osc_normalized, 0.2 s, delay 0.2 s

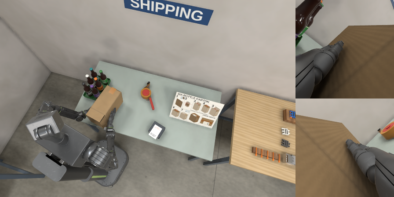R 389 80 888, 32 95 2, 94 -32 6, 26, tips 47 87 62, 22 122 80, 4 130 83, -15 122 81, -34 103 72. L 389 151 888, 33 -95 2, -94 -33 -7, 26, tips 47 -87 62, 23 -121 80, 3 -130 84, -15 -122 80, -33 -103 71. Base. Camera 126 -495 2370, 35 19 -91, 49 -87 0

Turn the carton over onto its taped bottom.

[0.130, -0.030, 0.117, 0.004, 0.145, -0.004, 0.42, 0.000, 0.000, 0.000, 0.000, 0.000, 0.000, 0.000, 0.000, 0.000, 0.000, 0.000, 0.000, 0.000, 0.000, 0.000, 0.131, -0.024, 0.118, 0.008, 0.148, -0.018, 0.42, 0.000, 0.000, 0.000, 0.000, 0.000, 0.000, 0.000, 0.006, 0.007, 0.001, 0.005, 0.008, 0.000, 0.000, 0.000, 0.000, 0.000, 0.000]
